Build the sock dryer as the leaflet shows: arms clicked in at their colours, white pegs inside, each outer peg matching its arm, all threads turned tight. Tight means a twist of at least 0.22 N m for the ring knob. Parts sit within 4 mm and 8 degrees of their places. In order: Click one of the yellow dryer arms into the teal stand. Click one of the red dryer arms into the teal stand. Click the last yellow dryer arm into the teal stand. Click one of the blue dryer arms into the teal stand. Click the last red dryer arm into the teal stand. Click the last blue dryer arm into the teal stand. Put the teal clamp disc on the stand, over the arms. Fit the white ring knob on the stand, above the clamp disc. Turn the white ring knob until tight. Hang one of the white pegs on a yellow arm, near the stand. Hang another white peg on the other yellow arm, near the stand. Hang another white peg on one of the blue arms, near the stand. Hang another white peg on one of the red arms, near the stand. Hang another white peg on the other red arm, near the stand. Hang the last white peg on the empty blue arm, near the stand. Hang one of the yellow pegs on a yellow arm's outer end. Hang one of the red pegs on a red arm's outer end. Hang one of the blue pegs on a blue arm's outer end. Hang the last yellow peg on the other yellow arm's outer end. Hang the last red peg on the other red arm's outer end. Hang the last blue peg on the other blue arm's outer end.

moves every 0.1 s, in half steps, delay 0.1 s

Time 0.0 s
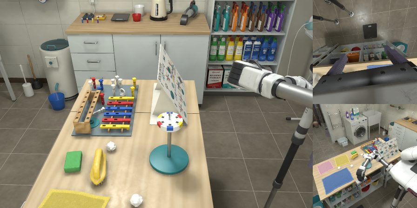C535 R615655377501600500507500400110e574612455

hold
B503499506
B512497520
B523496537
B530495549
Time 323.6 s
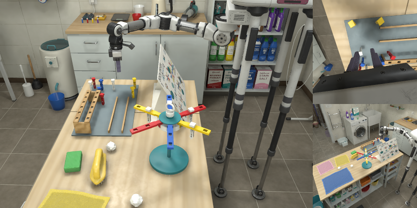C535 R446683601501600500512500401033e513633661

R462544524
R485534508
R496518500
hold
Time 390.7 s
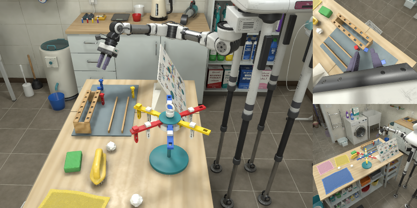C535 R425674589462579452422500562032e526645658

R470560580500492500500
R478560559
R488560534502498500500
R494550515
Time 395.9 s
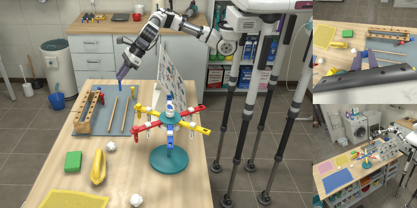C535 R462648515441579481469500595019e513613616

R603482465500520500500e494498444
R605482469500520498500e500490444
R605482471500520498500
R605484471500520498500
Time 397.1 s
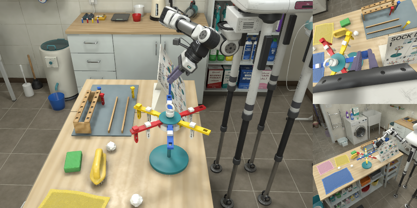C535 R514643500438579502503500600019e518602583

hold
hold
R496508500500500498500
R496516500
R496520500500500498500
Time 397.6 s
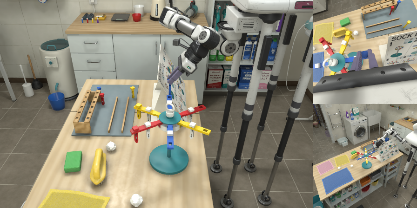C535 R514644500439579502503500600019e518603583

R498524500
R500534500
R500542500
R500550500
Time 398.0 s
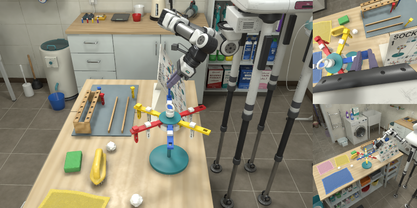C535 R513650500439580502503500600019e516605583

R500552500
R500542500
R500526500
R500512500
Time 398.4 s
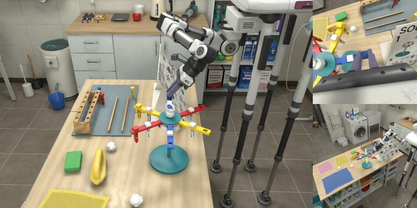C535 R513660500439580502503500600019e515610583

hold
hold
R500500500502500500511
hold
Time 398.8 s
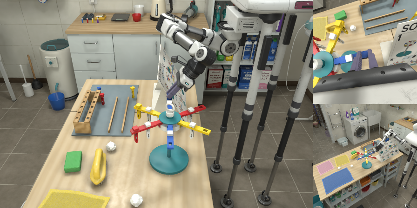C535 R513661500439580502503500600019e514610583

R500500500500500500500
hold
hold
hold
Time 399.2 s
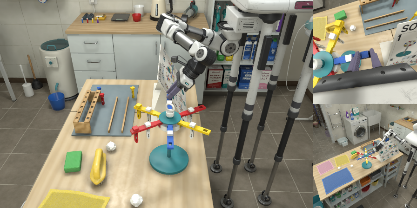C535 R513661500439580502503499600030e514610582

R500498500
R500488500
R496474500500498500503
R478458500500490500500
R456452501500480500500
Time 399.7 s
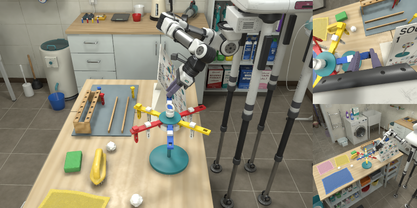C535 R513657500439580501501499600030e515609583

R426464502500466500500
R402478503500454500500
R390486504500448500500
R390486506500446502500
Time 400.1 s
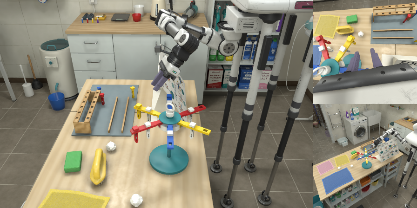C535 R495650500442580485474499597033e513609596

R395486517498444502500
R403486531498442500500
R417486551500442500500
R433486568500440500500
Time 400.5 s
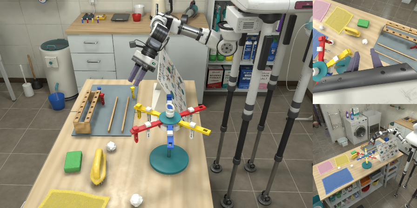C535 R473647505453580462437500577033e511618613

R454488581498434500500e507566586
R470490592498430500500e510570575
R483490600500432500500e515560565
R495490605500436500500e516550553
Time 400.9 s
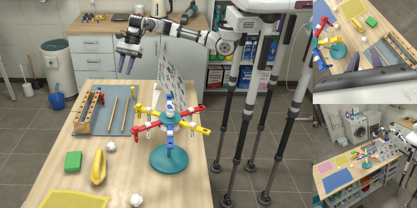C535 R464644524477579443408500539033e512631631

R504490608500440500500
R508492610502444500500
R510494612502446500500
R512494611502446500500
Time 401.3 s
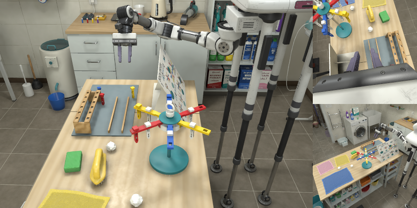C535 R465642547502579438400500496033e516639642

R514500611502444500500
R514508609502442500500e512482519
R511532601502446500500e517466526
R509552587504456500500e521470528
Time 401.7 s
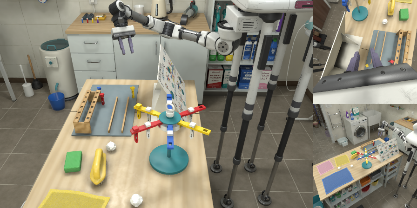C535 R467643571526578444410499456033e519640647

R507574562504474498500e519486528
R502588536e521514530
R500596516e517538524
R499600506e510550517
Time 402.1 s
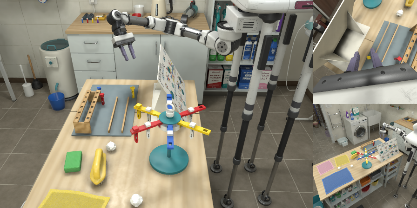C535 R468660583536579449418500443033e523637653

R498598502
R500598500
R500594500
R500584500
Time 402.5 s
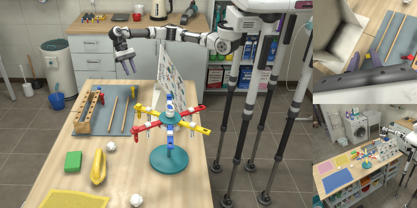C535 R468681583536579450418500442033e525649656

R500562500
R500538500
R500518502
hold
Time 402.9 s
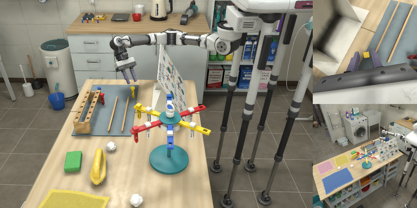C535 R468693583536579450418501443033e526656656

hold
hold
R500508498
R500518496500502500500
R500528496
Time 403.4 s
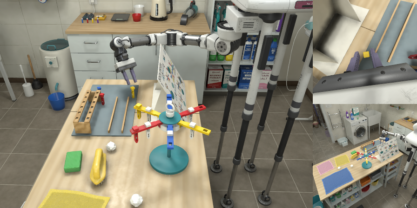C535 R468694583535579450418500443033e526656656

R500530498
R500526500
R500520500
R500512500
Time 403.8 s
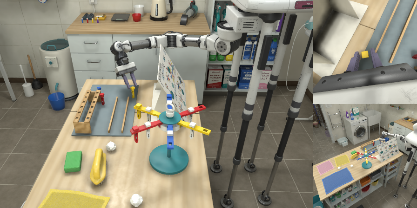C535 R468700583535579450418501443033e527659656

hold
hold
R500500500500502500467
hold
